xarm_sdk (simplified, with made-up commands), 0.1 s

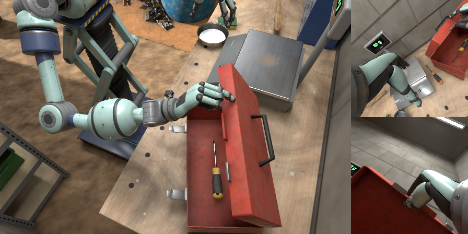R 704 -297 309, 96 24 -13, 12 7 99, 5, tips 16 30 123, 17 54 124, 7 45 63, -10 43 56. L 556 -30 326, 0 0 -100, -100 0 0, 96, tips 15 12 123, 21 -106 124, 4 -106 125, -13 -107 122. Camera 737 -658 803, -24 46 -85, 91 41 -4
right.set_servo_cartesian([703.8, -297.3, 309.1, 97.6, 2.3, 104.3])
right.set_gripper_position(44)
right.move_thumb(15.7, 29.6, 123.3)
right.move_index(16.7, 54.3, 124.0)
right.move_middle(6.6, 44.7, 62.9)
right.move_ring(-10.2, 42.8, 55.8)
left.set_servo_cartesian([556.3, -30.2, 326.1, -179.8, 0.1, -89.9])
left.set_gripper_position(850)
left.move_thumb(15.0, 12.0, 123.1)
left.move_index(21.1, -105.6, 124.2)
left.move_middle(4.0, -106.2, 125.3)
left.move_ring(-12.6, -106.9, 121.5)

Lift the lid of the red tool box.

right.set_servo_cartesian([711.5, -294.7, 311.4, 98.1, 2.3, 104.3])
right.set_gripper_position(0)
right.move_thumb(15.9, 37.8, 121.3)
right.move_index(17.7, 43.3, 120.0)
right.move_middle(6.5, 45.2, 62.5)
right.move_ring(-10.2, 42.5, 55.9)
left.set_servo_cartesian([556.8, -30.5, 325.7, -179.9, 0.1, -90.0])
